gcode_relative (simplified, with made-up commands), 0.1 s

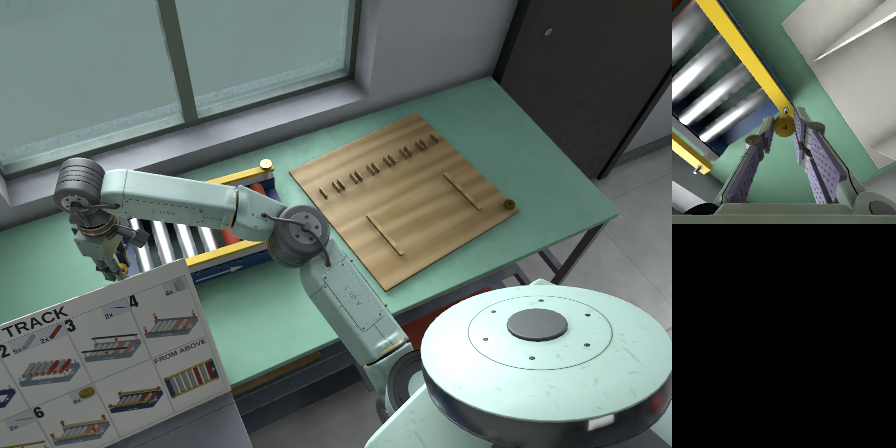R 799 234 121, 0 0 -100, -58 82 0, 24. Base. Camera 132 344 1083, 40 -42 -81, -67 -74 5

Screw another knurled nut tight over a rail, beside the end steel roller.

G91 G1 X-3.5 Y-2.1 Z-2.0 A0.0 B0.0 C0.0 S14.2
